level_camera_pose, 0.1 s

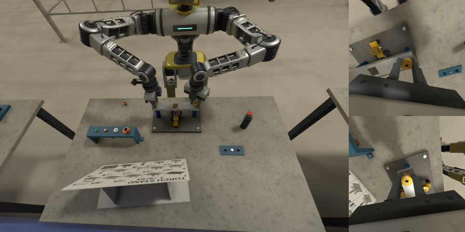R -145 654 505, 0 100 0, 12 0 99, 28. L 65 655 497, 0 100 0, 83 0 -56, 28. Base. Camera 800, -6 84 54, 100 7 0
R464663376500600500512500599028 L516664374500600500583500444028 B500500500

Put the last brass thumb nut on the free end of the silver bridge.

R464663376500600500523500597000 L516664374499600500547500412000
